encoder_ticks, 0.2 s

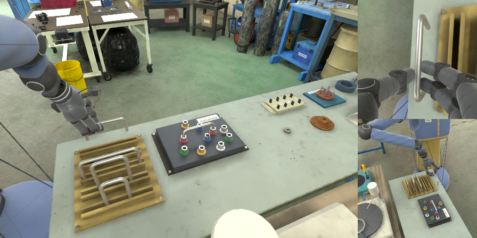R joints 103 47 -118 134 -47 -16 -107, 586 -94 95, 21 37 -91, 15 -93 -34, 4, tips 0 -14 176, 15 13 178, -15 12 178. Torso joints 625. Camera 759 -699 562, 15 76 -63, 98 -20 -1
3216,2580,701,3576,1517,1862,832,4,0,-14,176,15,13,178,-15,12,178,625

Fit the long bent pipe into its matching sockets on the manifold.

3221,2580,705,3577,1513,1868,837,0,0,7,165,15,-4,170,-15,-7,170,625
